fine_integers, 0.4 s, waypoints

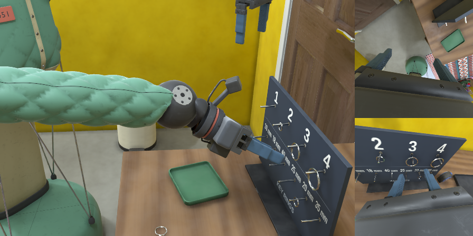R 1004 -38 978, 74 48 -47, 66 -67 34, 51. L 804 253 1101, 0 0 -100, 0 -100 0, 110. Camera 1218 -624 1406, -51 69 -50, 80 59 0
100409,-3776,97847,-23167,-12314,-15600,5125,80366,25298,110127,31399,10,-24,11000

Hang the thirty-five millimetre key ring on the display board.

103954,-354,97983,-23144,-12312,-15616,5125,80361,25235,110092,31409,8,-10,11000
